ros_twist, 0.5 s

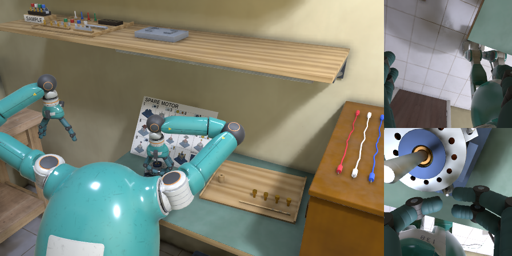R 336 -93 959, 1 -2 -100, 11 -99 2, 10, tips 0 -15 130, 12 13 131, -12 11 130. L 320 341 1095, 0 0 -100, 0 -100 0, 126, tips 0 75 145, 12 -74 147, -12 -74 147. Camera -834 -500 1815, 86 20 -46, 22 -98 0

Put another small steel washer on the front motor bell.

right_twist: {linear: {x: 0.006, y: -0.011, z: 0.035}, angular: {x: 0.00, y: 0.00, z: -0.01}}
right_gripper: {position: 0.014}
right_thumb: {thumb_x: 0.000, thumb_y: 0.000, thumb_z: 0.000}
right_index: {index_x: 0.000, index_y: 0.002, index_z: 0.000}
right_middle: {middle_x: 0.000, middle_y: 0.000, middle_z: 0.000}
left_twist: {linear: {x: 0.000, y: 0.000, z: 0.000}, angular: {x: 0.00, y: 0.00, z: 0.00}}
left_gripper: {position: 0.126}
left_thumb: {thumb_x: 0.000, thumb_y: 0.000, thumb_z: 0.000}
left_index: {index_x: 0.000, index_y: 0.000, index_z: 0.000}
left_middle: {middle_x: 0.000, middle_y: 0.000, middle_z: 0.000}
